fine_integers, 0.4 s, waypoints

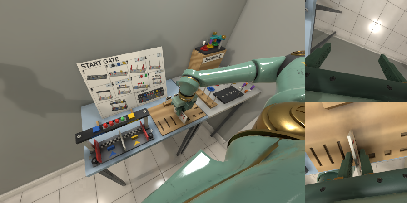R 354 -370 55, 0 0 -100, -17 -99 0, 18. L 475 338 249, 0 0 -100, 0 100 0, 110. Base. Camera 154 -46 532, 54 -39 -74, -58 -81 0
35433,-37001,5478,-31303,2647,-8,1798,47454,33783,24864,2,-31407,-3,11000,0,0,0

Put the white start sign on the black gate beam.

35471,-37002,5536,-31303,2643,-15,0,47463,33804,24845,2,-31410,-2,11000,1,1,1
